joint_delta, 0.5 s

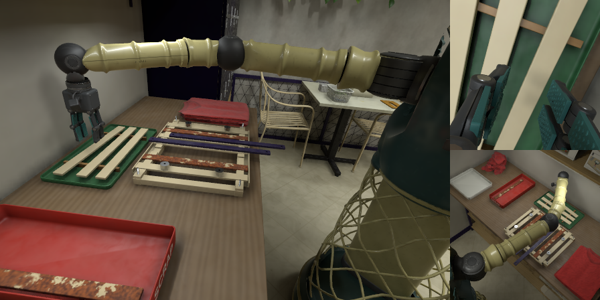R joints 93 62 81 47 95 86 -60, 793 -834 87, 0 0 -100, 69 -72 -1, 44. Torso joints 635. Base. Camera 971 -38 457, -62 -61 -49, -73 68 8

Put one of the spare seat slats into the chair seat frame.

R493513491497497486545500 B500500500
